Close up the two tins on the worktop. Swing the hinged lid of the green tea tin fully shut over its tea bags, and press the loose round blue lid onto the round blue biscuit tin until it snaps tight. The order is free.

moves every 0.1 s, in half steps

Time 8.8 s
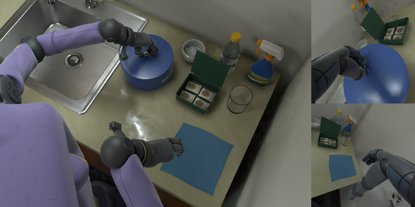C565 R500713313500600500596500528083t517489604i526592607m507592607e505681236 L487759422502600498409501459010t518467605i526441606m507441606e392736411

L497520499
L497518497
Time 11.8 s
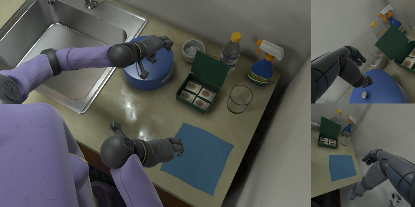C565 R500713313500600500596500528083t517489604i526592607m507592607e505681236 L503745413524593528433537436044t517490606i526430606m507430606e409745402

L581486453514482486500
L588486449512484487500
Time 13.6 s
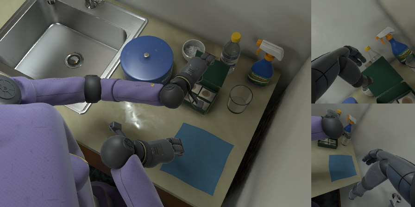C565 R500713313500600500596500528083t517489604i526592607m507592607e505681236 L537741396531582548456557431044t517490606i526430606m507430606e444744378

L511498517
L524500536
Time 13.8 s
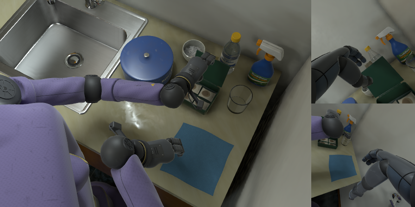C565 R500713313500600500596500528083t517489604i526592607m507592607e505681236 L538741397531582548456557431044t517490606i526430606m507430606e444743378

L534500552
L535504555e517470513
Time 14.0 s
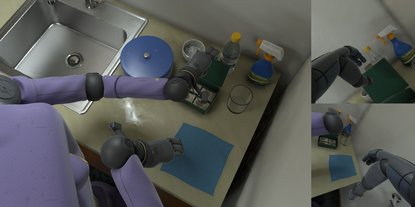C565 R500713313500600500596500528083t517489604i526592607m507592607e505681236 L542741403531582548456557431044t517490606i526430606m507430606e446741379

L525520540e510480509
L512534521501502497500e502496499
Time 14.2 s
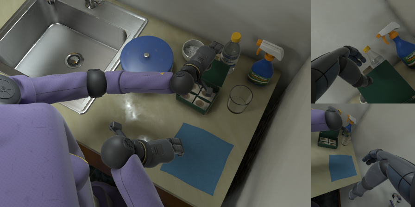C565 R500714313500600500596500528083t517489604i526592607m507592607e505681236 L545743408531582548456557431044t517490606i526430606m507430606e447738380

L501538502
L491534488
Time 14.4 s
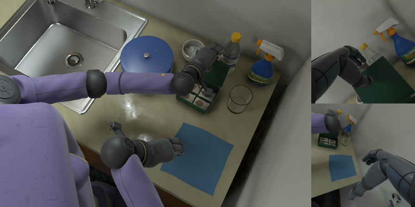C565 R500713313500600500596500528083t517489604i526592607m507592607e505680236 L546748409532582548456558431044t517490606i526430606m507430606e446739380

L483522476
L477504466
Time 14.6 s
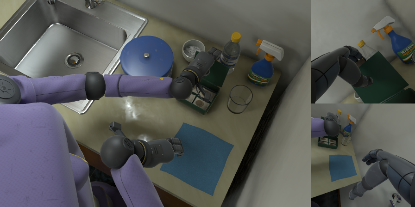C565 R500714313500600500596500528083t517489604i526592607m507592607e505681236 L545751407532582548456558431044t517490606i526430606m507430606e445741379

L470498458
L468496452
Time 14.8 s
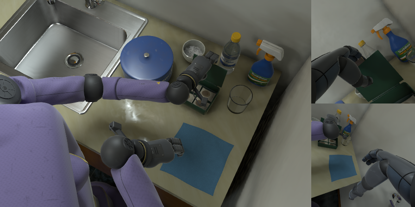C565 R500714313500600500596500528083t517489604i526592607m507592607e505681236 L542751402532582548456558431044t517490606i526430606m507430606e443744378

L466500448497500503500
L465506445493500505500
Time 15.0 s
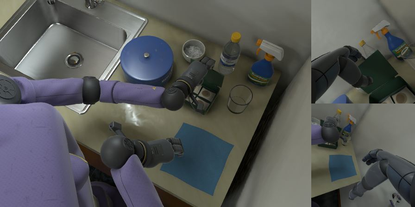C565 R500713313500600500596500528083t517489604i526592607m507592607e505681236 L538751397531582548455557431044t517490606i526430606m507430606e441746377

L465518447491500505500
L468530452491498505500
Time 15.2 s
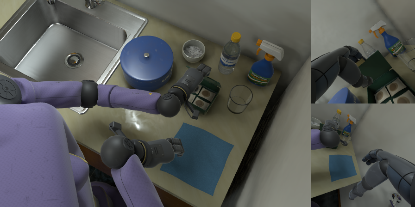C565 R500713313500600500596500528083t517489604i526592607m507592607e505681236 L535754391530584545454554429044t517490606i526430606m507430606e439749375

L470538460495498504500e487520488
L476542464497500503500e484518491
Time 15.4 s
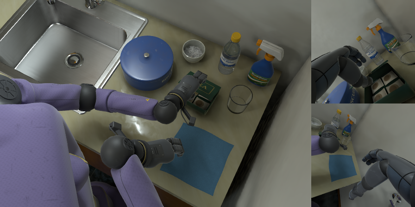C565 R500714313500600500596500528083t517489604i526592607m507592607e505681236 L531758386528586543454551428044t517490606i526430606m507430606e437751374

L481546473
L484544478
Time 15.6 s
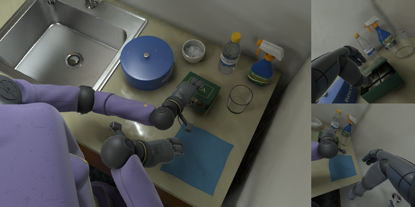C565 R500713313500600500596500528083t517489604i526592607m507592607e505681236 L529763383527586542453550427044t517490606i526430606m507430606e435754372

L485540482
L486536480
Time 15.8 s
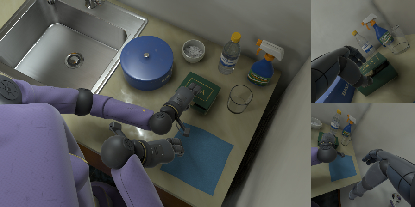C565 R500713313500600500596500528083t517489604i526592607m507592607e505681236 L528768381527586542453550427044t517490606i526430606m507430606e433755371

L485528478
L485522478
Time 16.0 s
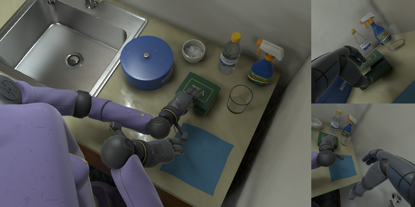C565 R500713313500600500596500528083t517489604i526592607m507592607e505681236 L527772379527586542453550427044t517490606i526430606m507430606e432757370

L488522485
L493524494
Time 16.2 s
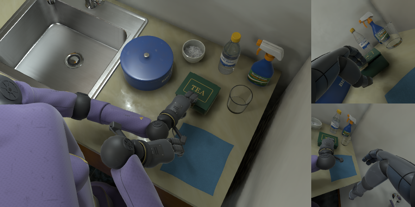C565 R500713313500600500596500528083t517489604i526592607m507592607e505681236 L525775377527586542453550427044t517490606i526430606m507430606e431758369

L497522499
L497526499
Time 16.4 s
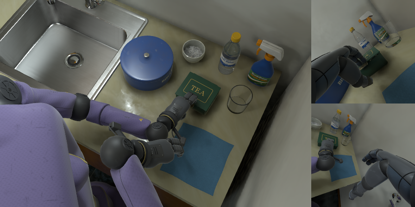C565 R500713313500600500596500528083t517489604i526592607m507592607e505681236 L525776377528586543454551428046t517490606i526429606m507429606e430758368

hold
Lm500503501
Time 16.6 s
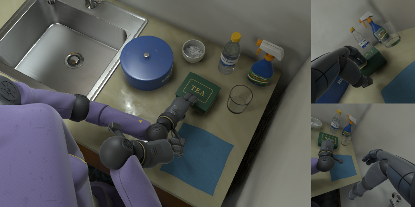C565 R500713312500600500596500528083t517489604i526592607m507592607e505681236 L525777377529585544454552428047t517490606i526427606m507427606e430758368

L499518503i500504501
Li500505501m500505501
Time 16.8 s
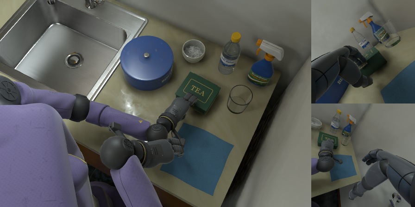C565 R500713312500600500596500528083t517489604i526592607m507592607e505681236 L525777377529585544454553428048t517490606i526427607m507427607e430758368

L499514503t500507500i500497501m500497501
L499500503t500513500i500490500m500490500
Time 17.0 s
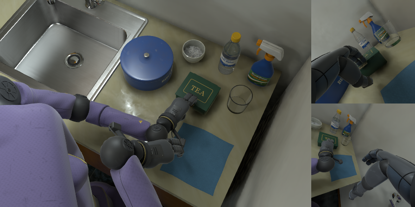C565 R500713312500600500596500528083t517489604i526592607m507592607e505681236 L525777377529585544454553428049t517491606i526427607m507427607e430758368

R498498501 L499480503i500488500m500488500
L494452496i500489499m500489499e508490510
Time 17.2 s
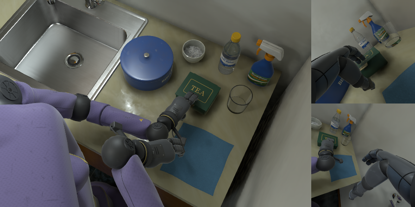C565 R501714313500600500596500528083t517489604i526592607m507592607e505681236 L525774377527586543453551428068t517501606i526417607m507417607e431758368

L484430480i500496500m500496500e509490507
L473426461i500501500m500501500e509496497
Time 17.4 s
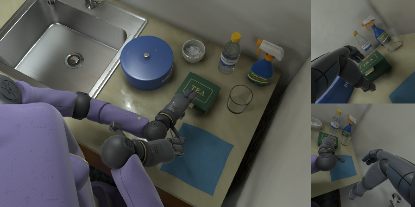C565 R500714313500600500596500528083t517489604i526592607m507592607e505681236 L523766374527586542453551427073t517503606i526415607m507415607e432757369

L467430450e510498488
L472442457
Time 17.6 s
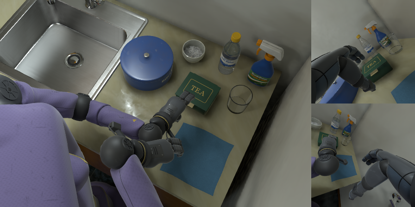C565 R500713313500600500596500528083t517489604i526592607m507592607e505681236 L520759368528586542453550428071t517503606i526416607m507416607e432757368

L478456470
L487476483
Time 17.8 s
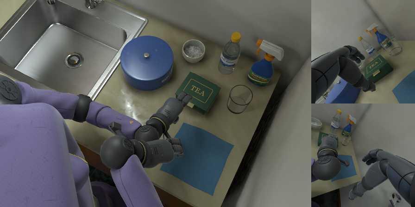C565 R500713313500600500596500528083t517489604i526592607m507592607e505681236 L518756366527586542453550427071t517503606i526417607m507417607e433757367

hold
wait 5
L499496498
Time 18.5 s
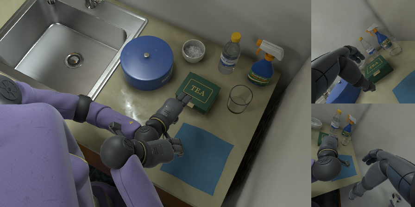C565 R500714313500600500596500528083t517489604i526592607m507592607e505681236 L518755366527586542453550427071t517503606i526417607m507417607e433757366

hold
hold
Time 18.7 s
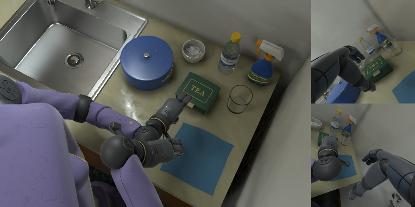C565 R500714313500600500596500528083t517489604i526592607m507592607e505681236 L518755365527586542453550427071t517503606i526417607m507417607e434757366

hold
L489490517496502501500t500489500i500511500m500511500
